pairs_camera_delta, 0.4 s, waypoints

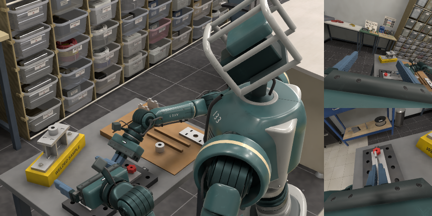R -168 210 1603, -52 83 -19, -76 -35 55, 5. L -196 155 1178, -68 -22 70, 72 -40 57, 110. Base. Camera 1124, 0 -84 -54

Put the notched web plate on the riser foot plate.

R: position x=+0 y=+3 z=+2 rotation rx=-0.1 ry=-0.2 rz=+0.2 grip=-5 | L: position x=+0 y=+0 z=+0 | base forward=+0 left=+0 turn_left=+0.0
